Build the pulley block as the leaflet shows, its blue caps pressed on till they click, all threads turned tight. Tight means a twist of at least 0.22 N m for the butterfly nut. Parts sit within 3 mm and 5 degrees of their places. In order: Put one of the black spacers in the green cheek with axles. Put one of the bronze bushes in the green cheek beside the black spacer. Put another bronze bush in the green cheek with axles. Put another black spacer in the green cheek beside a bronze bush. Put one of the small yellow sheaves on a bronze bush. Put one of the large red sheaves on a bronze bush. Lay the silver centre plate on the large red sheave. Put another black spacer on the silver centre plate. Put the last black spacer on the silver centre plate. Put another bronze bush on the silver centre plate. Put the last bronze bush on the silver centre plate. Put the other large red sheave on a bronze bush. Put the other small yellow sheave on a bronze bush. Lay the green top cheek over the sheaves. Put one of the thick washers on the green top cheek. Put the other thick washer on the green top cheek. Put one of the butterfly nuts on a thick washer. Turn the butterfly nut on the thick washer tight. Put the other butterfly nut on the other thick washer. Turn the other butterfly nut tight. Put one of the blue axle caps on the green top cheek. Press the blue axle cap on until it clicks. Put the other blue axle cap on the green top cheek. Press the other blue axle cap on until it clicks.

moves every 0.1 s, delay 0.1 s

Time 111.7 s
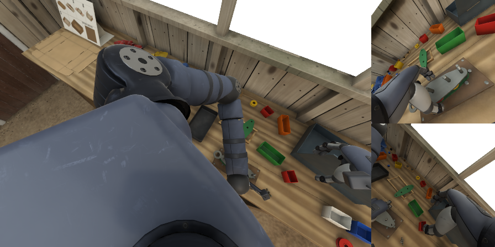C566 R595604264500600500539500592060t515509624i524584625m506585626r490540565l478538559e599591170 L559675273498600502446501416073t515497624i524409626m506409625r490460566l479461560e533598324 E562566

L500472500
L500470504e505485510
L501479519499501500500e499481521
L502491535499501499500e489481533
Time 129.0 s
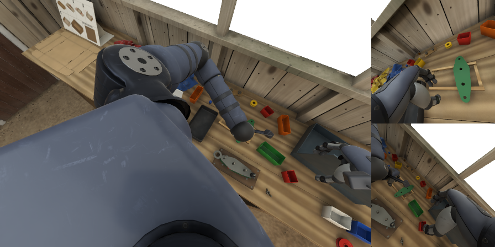C566 R595604264500600500539500592060t515509624i524584625m506585626r490540565l478538559e599591170 L558665320503600499484500401030t515476624i524431625m506431625r490460566l478461560e506589355 E562566

L464503537501482504500e469492514
L462503535500482504500e469491512
L460503533500482504500e467491511
L459502532500482503500e467489510
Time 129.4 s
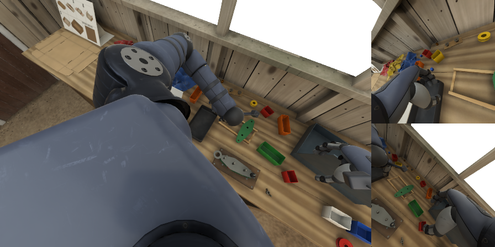C566 R595604264500600500539500592060t515509624i524584625m506585626r490540565l478538559e599591170 L542666337498600499511499401030t515476624i524431625m506431625r490460566l478461560e492586361 E562566

L457501530499482503500e467487509
L456500528499482503500e466485508
L455500527499482503500e467484506
L454500526499481503500
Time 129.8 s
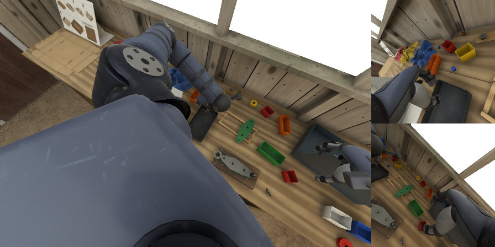C566 R595604264500600500539500592060t515509624i524584625m506585626r490540565l478538559e599591170 L524667350494600497537500407030t515476624i524431625m506431625r490460566l478461560e477580365 E562566

L453500525499482503500
L454500523498483503500
L457503522498483502500
L462509520499485502500
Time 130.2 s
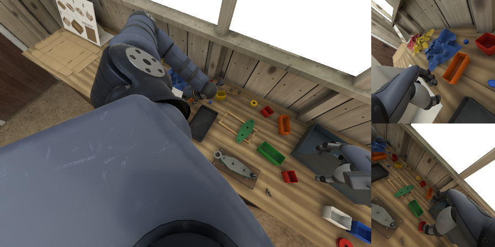C566 R595604264500600500539500592060t515509624i524584625m506585626r490540565l478538559e599591170 L501667362491599492563500422030t515476624i524431625m506431625r490460566l478461560e460571366 E562566

L472514515499489502500
L484519508499494501500
L494516504500497500500
L498508501
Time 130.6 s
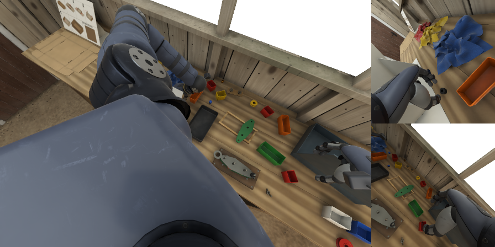C566 R595604264500600500539500592060t515509624i524584625m506585626r490540565l478538559e599591170 L491672367491599489573499432030t515476624i524431625m506430625r490460566l478461560e458570366 E562566

L500502500
hold
hold
hold
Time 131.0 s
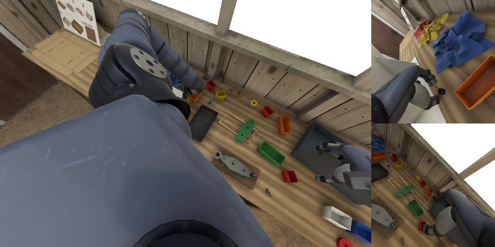C566 R595604264500600500539500592060t515509624i524584625m506585626r490540565l478538559e599591170 L491675367491599490574500433030t515476624i524431625m506430625r490460566l478461560e458572365 E562566

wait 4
L501500500
hold
hold
hold
L500508499
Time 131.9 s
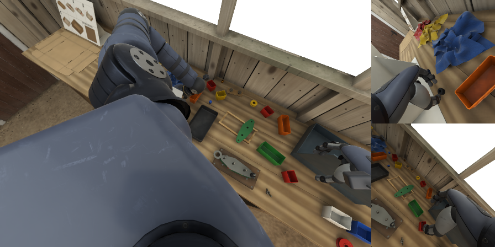C566 R595604264500600500539500592060t515509624i524584625m506585626r490540565l478538559e599591170 L491675367491599490574500432030t515476624i524431625m506430625r490460566l478461560e458572365 E562566

L500516499
L499519499
L499517499e509508499
L500510499
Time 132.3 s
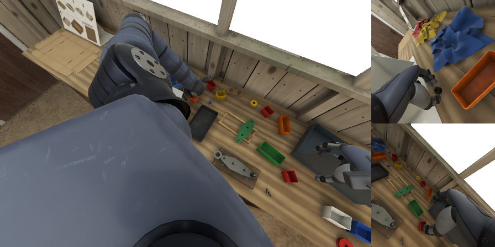C566 R595604264500600500539500592060t515509624i524584625m506585626r490540565l478538559e599591170 L491680367491599490574500432030t515476624i524431625m506430625r490460566l478461560e460575365 E562566

hold
hold
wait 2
Lt500496500i500503500m500504500
Li500504500m500505500
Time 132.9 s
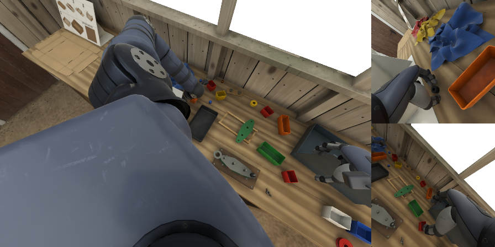C566 R595604264500600500539500592060t515509624i524584625m506585626r490540565l478538559e599591170 L491683367491599490574500432030t515476624i524431625m506430625r490460566l478461560e462576365 E562566

L500500500t500496500m500505500
Lt500496500i500504500m500505500
Lt500496500i500504500m500505500
Li500504500m500505500
